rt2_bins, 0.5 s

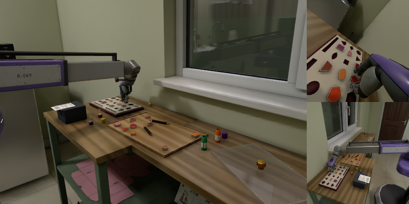R 711 491 44, 2 3 -100, -4 100 3, 27, tips 15 25 122, 23 67 123, 7 68 123, -8 31 77, -18 32 69. Base. Camera 307 -787 429, 40 87 -29, 90 -43 -3

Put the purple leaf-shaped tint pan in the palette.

0 128 59 145 129 128 138 197 128 131 128 128 129 128 128 128 128 128 129 128 128 128 128 128 128 128
